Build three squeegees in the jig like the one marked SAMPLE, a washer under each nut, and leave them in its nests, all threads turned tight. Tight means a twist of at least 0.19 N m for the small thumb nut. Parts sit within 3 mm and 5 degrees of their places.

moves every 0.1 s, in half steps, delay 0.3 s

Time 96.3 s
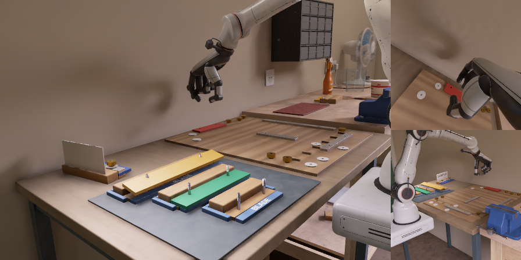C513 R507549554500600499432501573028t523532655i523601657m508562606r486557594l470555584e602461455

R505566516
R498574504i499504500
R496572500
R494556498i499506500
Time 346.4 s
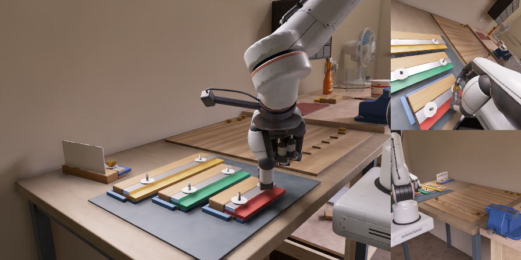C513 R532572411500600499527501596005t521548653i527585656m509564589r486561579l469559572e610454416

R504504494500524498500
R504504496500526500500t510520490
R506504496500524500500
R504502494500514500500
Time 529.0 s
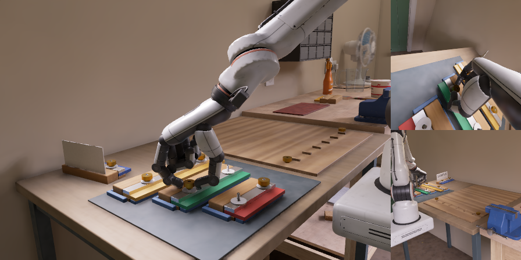C513 R493572411500600501403500522012t526542655i525587657m509563592r486560582l469558574e615453422

Rt499503500i500495500
Rt500502499i500499499
Rt501504498i501496498m500501499r500500499l501501498
Rt501507497i501494497m500500495r500500496l501501496
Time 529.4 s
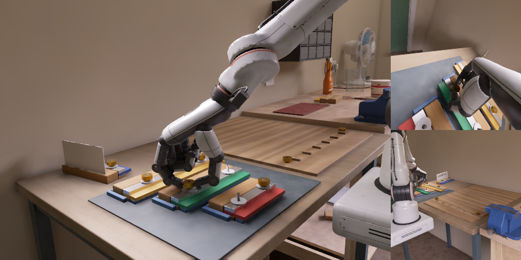C513 R493572411500600500403500522008t524544656i525586657m509561604r486557593l470555584e616453422

Ri501494497
Rt500507497i501494497m500500495r500500496l501501496
Rm500500496r500500496l501501496
Rm500500496r500501496
Rm500500496r500501496l500501497
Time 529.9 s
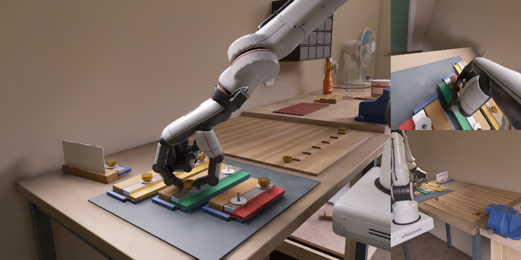C513 R493572411500600501403500522008t525544655i525585657m509561600r486557590l470556581e615453422

Rm500500496r500501496l500501497
Rm500500496r500501496l500501497
Rm500501496r500501496l500501497
hold
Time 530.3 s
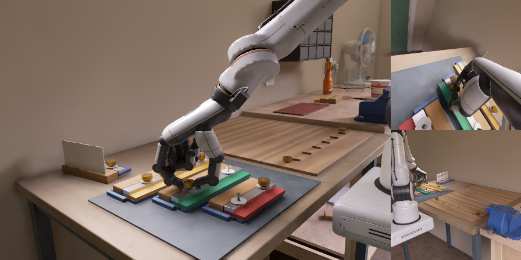C513 R493572411500600501403500522008t525545655i525585657m509562595r486558585l470558577e615453422

Rm500502498r499502498l500501498
hold
hold
Rr500502499
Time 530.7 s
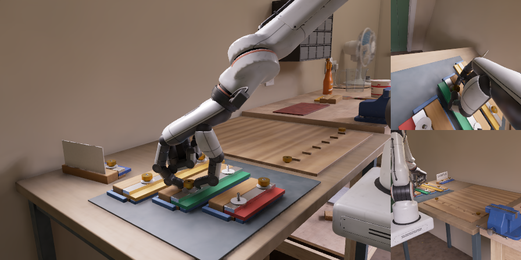C513 R493572411500600501403500522009t525545655i525585657m509563590r486559580l469559573e615453422

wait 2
Rt500503499i500498499m500500502r500499502l500500501
Rt500496500i500504500m500500503r500498503l500499503
Rt498495500i501505500m500499504r500498504
Rt493497500i506503500m500499504r500499503l501499503
Rt488502500i511499500r500500503
Rt486505500i513495500m500500503l501500502
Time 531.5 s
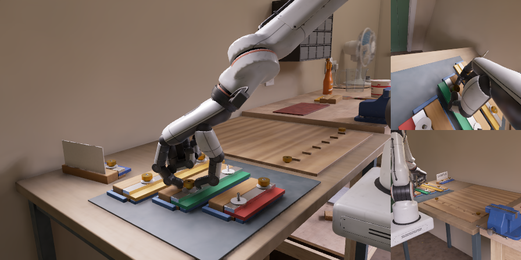C513 R492572411500600501403500522013t524541655i525588656m509564592r486559582l469559575e615453422

Rt491506500i509494500r500500502
Rt498507499i503493499l501500502
Rt504509499i497492498m500500501r500499502
Rt506510498i495491497m500500501
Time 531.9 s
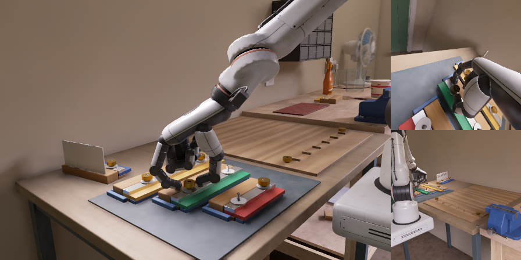C513 R492572411500600500403500522008t509545655i540585657m509563596r486559585l469558577e615453422

Rt506506499
Rt506505498i496495498m500500501
Rt507504498i495496498l500500501
Rt508504498i494497498m500500501r500500501
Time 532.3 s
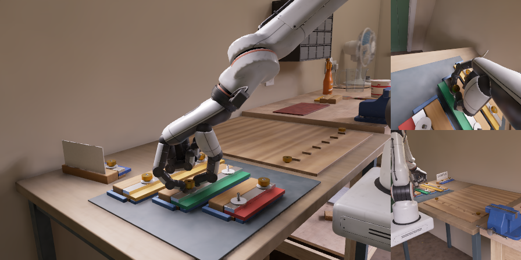C513 R493572411500600500403500522000t511550655i538580656m509563597r486558587l470558579e616453422

Rt509504498i494497497
Rt510505497i495496497
Rt510506497i495496497
Rt510506497i496495497
